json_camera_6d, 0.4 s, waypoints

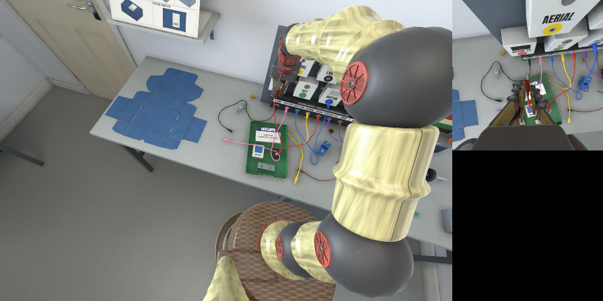R 221 -249 822, 9 25 97, 92 36 -18, 11. Base. Camera 910, 0 -43 -90
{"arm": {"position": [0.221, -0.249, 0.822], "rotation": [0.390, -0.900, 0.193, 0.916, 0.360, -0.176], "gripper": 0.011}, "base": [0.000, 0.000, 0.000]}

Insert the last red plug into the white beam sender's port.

{"arm": {"position": [0.232, -0.265, 0.902], "rotation": [0.320, -0.927, 0.196, 0.945, 0.298, -0.135], "gripper": 0.000}, "base": [0.000, 0.000, 0.000]}
